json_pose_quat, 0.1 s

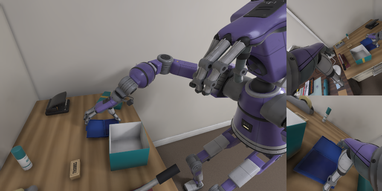R 706 -254 13, 9 -1 -100, 99 -9 9, 96, tips 15 -30 112, 21 123 113, 4 124 113, -13 120 113. L 492 80 368, 0 0 -100, -100 0 0, 96, tips 15 12 123, 21 -106 124, 4 -106 125, -13 -107 122. Camera 730 244 465, -35 -78 -52, -93 36 8
{"right": {"position": [0.706, -0.254, 0.013], "rotation": [0.033, 0.739, 0.672, 0.030], "gripper": 0.096, "thumb": [0.015, -0.030, 0.112], "index": [0.021, 0.123, 0.113], "middle": [0.004, 0.124, 0.113], "ring": [-0.013, 0.120, 0.113]}, "left": {"position": [0.492, 0.080, 0.368], "rotation": [0.001, 0.707, -0.707, 0.000], "gripper": 0.096, "thumb": [0.015, 0.012, 0.123], "index": [0.021, -0.106, 0.124], "middle": [0.004, -0.106, 0.125], "ring": [-0.013, -0.107, 0.122]}}

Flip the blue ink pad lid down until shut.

{"right": {"position": [0.703, -0.254, 0.021], "rotation": [0.079, 0.736, 0.668, 0.072], "thumb": [0.015, -0.028, 0.113], "index": [0.021, 0.121, 0.113], "ring": [-0.013, 0.119, 0.114]}}
